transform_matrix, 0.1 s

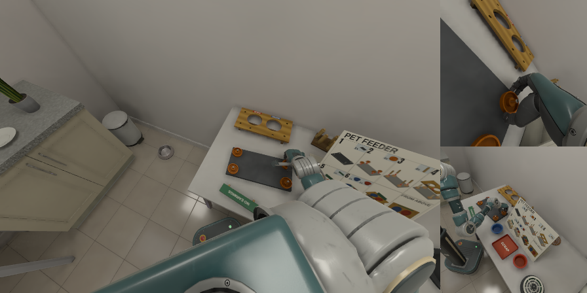R 277 -453 34, -8 -15 -98, 87 -49 0, 49, tips 15 12 124, 24 77 126, 6 77 126, -10 43 56, -22 42 51. Base. Camera 112 -28 725, 47 -17 -86, -35 -94 0
matrix: 0.486 0.870 -0.083 0.277 0.856 -0.493 -0.154 -0.453 -0.175 0.004 -0.985 0.034; gripper: 0.049; thumb: 0.015 0.012 0.124; index: 0.024 0.077 0.126; middle: 0.006 0.077 0.126; ring: -0.010 0.043 0.056; little: -0.022 0.042 0.051
base: 0.000 0.000 0.000

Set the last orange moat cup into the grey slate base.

matrix: 0.486 0.870 -0.083 0.278 0.856 -0.493 -0.154 -0.453 -0.175 0.004 -0.985 0.043; gripper: 0.054; thumb: 0.015 0.009 0.124; index: 0.024 0.081 0.126; middle: 0.006 0.081 0.126; ring: -0.011 0.042 0.056; little: -0.021 0.041 0.051
